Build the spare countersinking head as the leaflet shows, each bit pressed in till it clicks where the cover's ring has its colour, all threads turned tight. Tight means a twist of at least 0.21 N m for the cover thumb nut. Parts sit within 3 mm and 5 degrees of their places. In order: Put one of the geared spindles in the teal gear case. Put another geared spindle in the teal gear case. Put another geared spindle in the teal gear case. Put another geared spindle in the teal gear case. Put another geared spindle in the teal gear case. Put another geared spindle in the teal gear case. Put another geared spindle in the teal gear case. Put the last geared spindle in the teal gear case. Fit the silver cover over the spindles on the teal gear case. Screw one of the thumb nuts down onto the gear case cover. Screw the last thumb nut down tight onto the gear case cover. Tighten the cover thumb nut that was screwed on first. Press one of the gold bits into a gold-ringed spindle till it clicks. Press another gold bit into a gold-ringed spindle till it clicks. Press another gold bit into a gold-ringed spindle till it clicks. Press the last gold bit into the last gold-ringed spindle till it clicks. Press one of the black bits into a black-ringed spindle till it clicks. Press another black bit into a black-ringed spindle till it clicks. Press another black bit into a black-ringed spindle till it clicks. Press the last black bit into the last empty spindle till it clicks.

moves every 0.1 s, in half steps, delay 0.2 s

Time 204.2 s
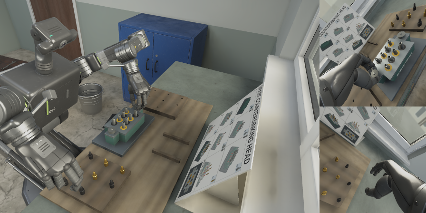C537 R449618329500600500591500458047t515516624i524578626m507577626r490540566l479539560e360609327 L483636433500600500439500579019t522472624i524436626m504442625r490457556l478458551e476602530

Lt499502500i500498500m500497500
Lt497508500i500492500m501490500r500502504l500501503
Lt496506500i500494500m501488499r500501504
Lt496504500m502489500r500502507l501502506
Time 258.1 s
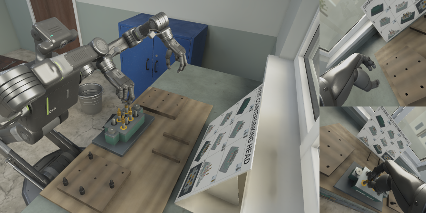C537 R472626426503600491590493456003t516538624i524554625m506558625r490541558l478541553e410580371 L524618487500600500410500545037t515479624i524428625m506427625r490460566l479461560e465607556

R466478426503508500500m500506501r500500502e454498444
R456492401504512499500t499495500i500506500r500499506l501499503e443508425
R451498395506512501500r500499505e438516421
R451502395504512502500r500500504l500500502e436524423
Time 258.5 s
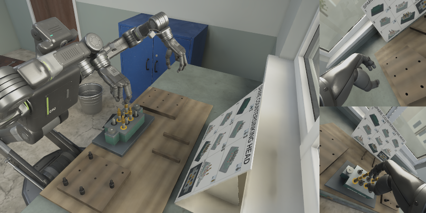C537 R467620414503600492588494452021t516530624i524565625m506566625r491541561l479539556e402579362 L523618487500600500410500545037t515479624i524428625m506427625r490460566l479461560e465607556

R452502396504510502500r500500502l500500502e434526429
R452502399503510500500
R452504399504512502500l500500502
R453520401504512502500
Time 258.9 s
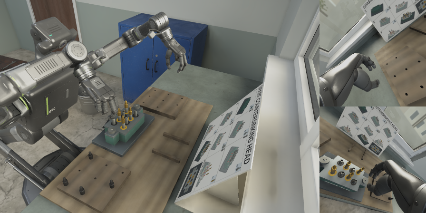C537 R458621394502600495584496445021t515529624i524565625m506565625r491540565l479539558e388585347 L524618487500600500410500545037t515479624i524428625m506427625r490460566l479461560e464607556

R459538409504514502500r499500501
R467564427504514502500
R476582450504514502500e468546466
R487584475503510500500e485536479
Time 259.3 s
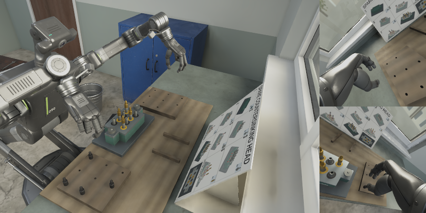C537 R450628376500600498578499438021t515529624i524565625m506565625r490540566l479539560e377594336 L523618487500600500410500545037t515479624i524428625m506427625r490460566l479461560e464607556

R493572490502506499500
R497556500
R498542501500502500500
R498526501
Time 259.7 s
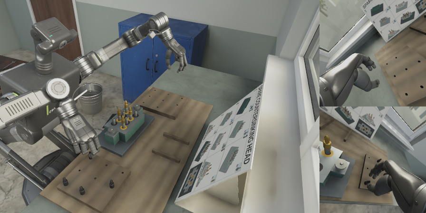C537 R449643373500600500575500434021t515529624i524565625m506565625r490540566l478539560e375601332 L524618487500600500410500545037t515479624i524428625m506427625r490460566l479461560e465607556

hold
hold
hold
R497498500t500504500i500496500m500495500
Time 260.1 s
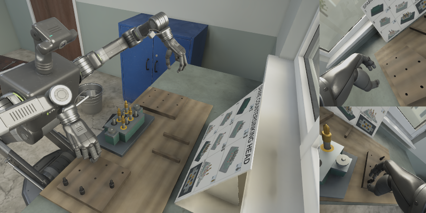C537 R449647373500600500575500434021t515529624i524565625m506565625r490540566l478539560e375602332 L523618487500600500410500545037t515479624i524428625m506427625r490460566l479461560e465607556

R497500500
Rt500504500i500496500m500495500
Rt500504500i500496500m500495500
Rt500504500i500496500m500495500
Rt500504500i500495500m500495500
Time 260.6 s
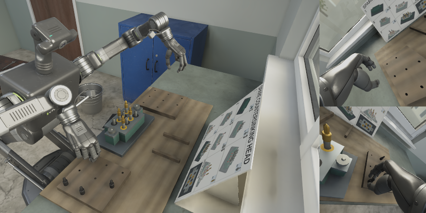C537 R449647373500600500575500434012t515533624i524561625m506559626r490540566l478539560e375602332 L523618487500600500410500545037t515479624i524428625m506427625r490460566l479461560e465607556

Rt500499500i500495500m500499499
Ri500495500m500500499
Ri500495500
Rt500504499i499500500m500499500
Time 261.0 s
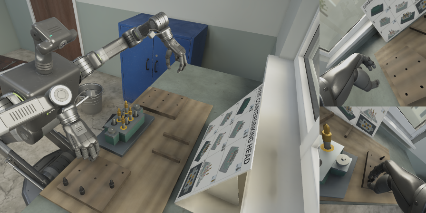C537 R449647373500600500575500434009t515532625i524555626m506557625r490540566l478539560e375602332 L523618487500600500410500545037t515479624i524428625m506427625r490460566l479461560e465607556

R497490500t501509498i499499499m500496499r500501499l500500499
R497480500t501510498r500500497l501500497
R497464500i499497498
R498448501t501508498i499496498m499495498r500500497
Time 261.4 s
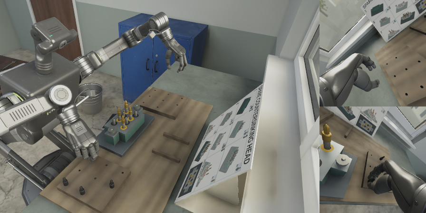C537 R449646373500600500575500434007t515535624i524555626m507557626r490540565l478539559e375601332 L523618487500600500410500545037t515479624i524428625m506427625r490460566l479461560e465607556

R498428501r500500497l501501497
R500412503e499462518
R507402513497500500500r500500497e510452527
R519400526r500501497l500500498e527446537
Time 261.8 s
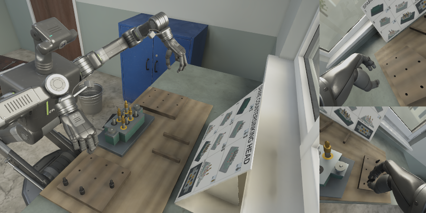C537 R449633373500600500575500434006t515535624i524555625m506557626r490540561l479540555e375597334 L523618487500600500410500545037t515479624i524428625m506427625r490460566l479461560e465607556

R536418550496500501500e551444550
R550440570496500501500
R562468586496500498500t500508498r500501498l500501498
R565486589496500498500
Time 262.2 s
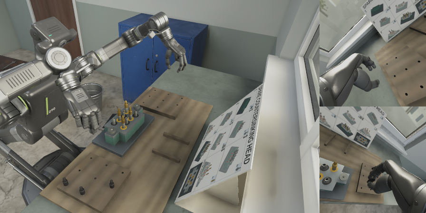C537 R457616384500600497575498434006t515535625i524555625m506556626r490541559l479540553e383586344 L524618487500600500410500545037t515479624i524428625m506427625r490460566l479461560e465607556

R566498591t500508497
R562502589r500501499l500501499e574478578
R556516581498500497500
R545532566i499496499r500501499
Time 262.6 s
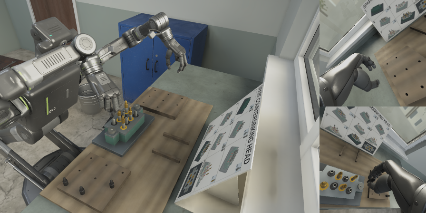C537 R469616400500600495575497434006t515535624i524555625m506556626r490542557l478541551e399580359 L524618487500600500410500545037t515479624i524428625m506427625r490460566l479461560e465607556

R529542540t500509498m500495497
R512542516499500498500t499507498
R500526500t499508498
R494512499i499497499m500496498
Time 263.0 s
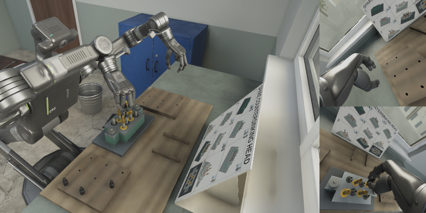C537 R476623409501600494575495434006t515535624i524555625m506556625r490542556l478542551e407581366 L524618487500600500410500545037t515479624i524428625m506427625r490460566l479461560e465607556

Rt500508498
hold
hold
R499498498
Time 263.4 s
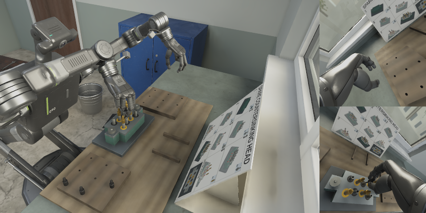C537 R475625410501600493575495434006t514535624i523555625m506556625r490542556l478542551e407581366 L523618487500600500410500545037t515479624i524428625m506427625r490460566l479461560e465607556

hold
R497500500502500499500t500511496i499495498m500494497
R496504501505500496500
R496508498
R496510498503500498500r499501500
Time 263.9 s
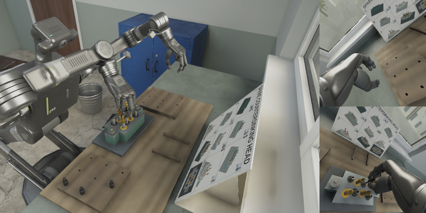C537 R476625410502600494575495434006t514535624i523555625m506556625r490542556l478542551e407582365 L524618487500600500410500545037t515479624i524428625m506427625r490460566l479461560e465607556

R496510498
R497514500
R497514500
R497514500t501512496m500493497
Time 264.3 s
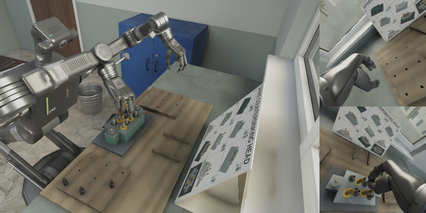C537 R475627410503600496575495434006t514535624i523554625m506556625r490543556l478542551e407583364 L524618487500600500410500545037t515479624i524428625m506427625r490460566l479461560e465607556

R497514500t501514496i499495498
Rt501516495i499494498m499492497
hold
Rm499491496
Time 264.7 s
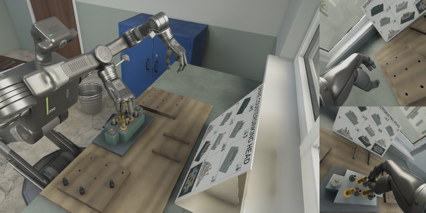C537 R475629410503600496575495434005t514535624i523554625m507556624r489543556l478542551e408583364 L523618487500600500410500545037t515479624i524428625m506427625r490460566l479461560e465607556

Ri498493498
Rt501511496i499495498m500493497
R497502500t500504499i500498499m500498499
R497496500t500499500i500501500m500501500
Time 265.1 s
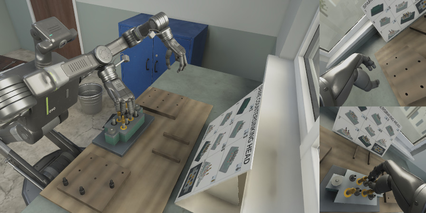C537 R475629410503600496575495434004t514536624i524554625m505556625r489543556l478542551e408583364 L523618487500600500410500545037t515479624i524428625m506427625r490460566l479461560e465607556

R499494498t500499500i500502500
R498488497t500498500i500502500m500502500
R498478497t500498500i500503500m500502500
R498470497t500496500i500507500m500505500r500499501l500499501
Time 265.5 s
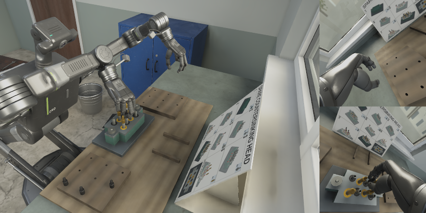C537 R476628409503600496575495434009t514534624i524556625m505558625r489543556l478542551e408583364 L524618487500600500410500545037t515479624i524428625m506427625r490460566l479461560e465607556

R496478498t501496500r500500503
R496490498t501498500i500505500m501504500r500498506l501498505
Rr500499503l501499504
Rr501497504
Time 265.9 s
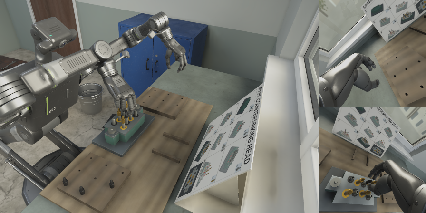C537 R475624409503600496575495434018t515530624i524563625m506563625r490542559l478540553e407582364 L523618487500600500410500545037t515479624i524428625m506427625r490460566l479461560e465607556

Rr501498504l501499503
Rt500504500i500496500m500496500r500499505l500499504
R496498501
R494500502t500504500i500496500m500496500l500500502
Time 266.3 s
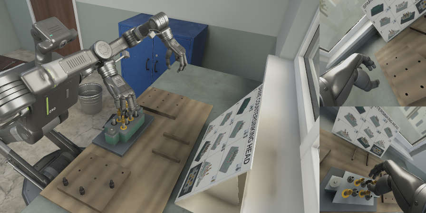C537 R475624409503600496575495434018t515531624i524563625m506563625r490539565l479539558e407582364 L524618487500600500410500545037t515479624i524428625m506427625r490460566l479461560e465607556

Rt500504500i500495500m500496500
Rm500496500
Rt500503500i499495500m500495500
R499502498t500504500i499495500m500495500
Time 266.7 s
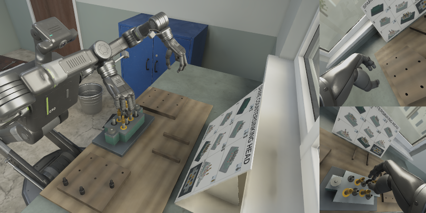C537 R475625410503600496575495434007t515536624i524557625m506558625r490540566l479539560e407582364 L524618487500600500410500545037t515479624i524428625m506427625r490460566l479461560e465607556

R497506500i500495500m500495500
R497512500t500501500i500497500m500498500
R496516501t500504499i499499499m500499499r500500499
R496520501t501509497i499498499m500498499r500500497l501501498
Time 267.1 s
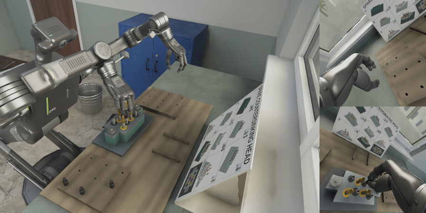C537 R475625409503600496575495434000t515537625i524552626m506553625r490540566l479539560e407582364 L523618487500600500410500545037t515479624i524428625m506427625r490460566l479461560e465607556

R496522501t501512496i499497498m500497499
R498520501t501511496r500500497l501500497
Rt500511496i499496498m500497500r500500497l501500497
R498508501r500500497
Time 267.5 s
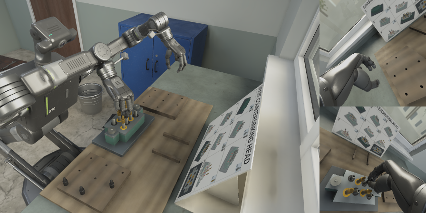C537 R475627410504600496575494434000t516538624i523551625m506552623r490540564l479539557e407583364 L523618487500600500410500545037t515479624i524428625m506427625r490460566l479461560e465607556

R497502500r500500497l500500498
R497498500r500500497l500500498
hold
Rr500501497l500501498
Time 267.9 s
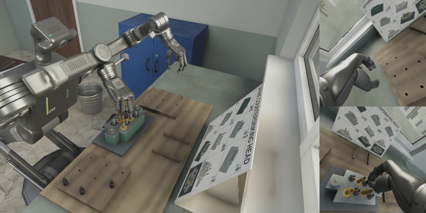C537 R475627409503600496575495434000t516538624i523551625m506552624r490540560l479539554e408583364 L524618487500600500410500545037t515479624i524428625m506427625r490460566l479461560e465607556

hold
hold
Rr500501499l500501499
R497498500t500506498i500501500m500501500r500500501l500500501
Rt499497500i501508501m500508501r500500506
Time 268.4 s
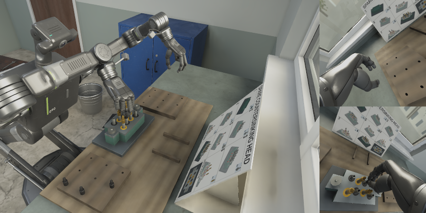C537 R475627410503600496575495434000t516539624i523551625m506552624r490541557l478541552e407583364 L523618487500600500410500545037t515479624i524428625m506427625r490460566l479461560e465607556

Rt499491500i501513501m500512501r500499505l501498506
Rt499489501i500512501m500512502l500499504
Ri500508500m500510502r500500502
Ri500502500m500503501r500500502l500500502
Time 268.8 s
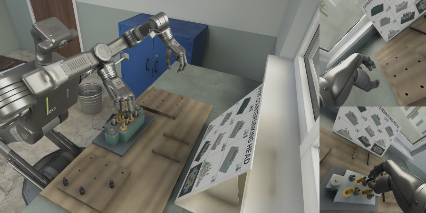C537 R475627410503600496575495434016t515532624i524563626m506563625r490540562l479539557e407583364 L524618487500600500410500545037t515479624i524428625m506427625r490460566l479461560e465607556

Rt500499500
Rr500500502
R497496500m500499500r500500502l500500502
R497492500
R496474495
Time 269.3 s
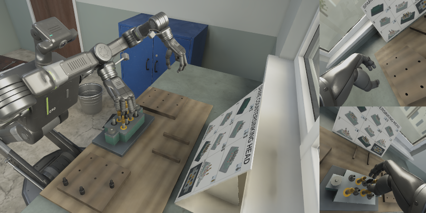C537 R475627410503600496575495434022t515529624i524565626m506566626r490540565l478539559e407583364 L524618487500600500410500545037t515479624i524428625m506427625r490460566l479461560e465607556

R497458485500498500500
R495462449500494500500e469496471
R493480411503492500500
R491496385503490500500
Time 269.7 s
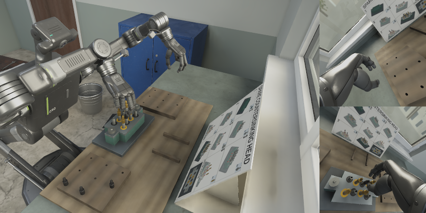C537 R475621406503600496576495435022t515529624i524565626m506565626r490540566l478539560e405581362 L524618487500600500410500545037t515479624i524428625m506427625r490460566l479461560e465607556

R492500377501490502500
R492500380501488502500
R491500383501488502500
R490500384501490502500
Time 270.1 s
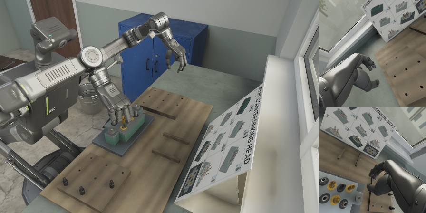C537 R474621383502600498580497441022t515529624i524565626m506565626r490540566l478539560e394588347 L524618486500600500410500545037t515479624i524428625m506427625r490460566l479461560e465607556

R493502381500490500500e447534454
R493514384500488500500
R492530390501488502500
R493560411503488500500
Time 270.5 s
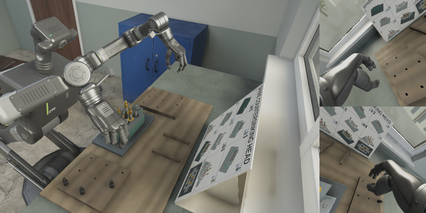C537 R473622361501600498585498447022t515529624i524565626m506565626r490540566l478539560e384595338 L523618487500600500410500545037t515479624i524428625m506427625r490460566l479461560e464607556

R496582436503488500500
R495586466501488502500
R497576485500492500500
R499560498
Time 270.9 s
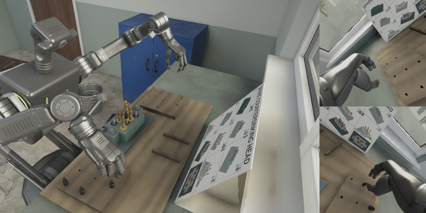C537 R473636347500600500589500454022t515529624i524565626m506565626r490540566l478539560e378606331 L523618487500600500410500545037t515479624i524428625m506427625r490460566l479461560e464607556

R498546501
R498526501
hold
hold
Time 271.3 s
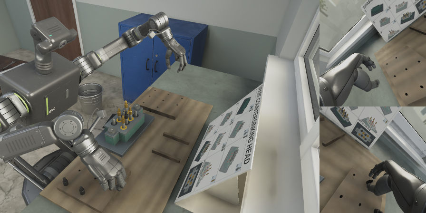C537 R473646346500600500590500456022t515529624i524565626m506565626r490540566l478539560e377610329 L523618487500600500410500545037t515479624i524428625m506427625r490460566l479461560e464607556

hold
hold
R498498501
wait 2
R497498502t500505500i500494500m500494500
R495500504
Rt500505500i499494500m500494499
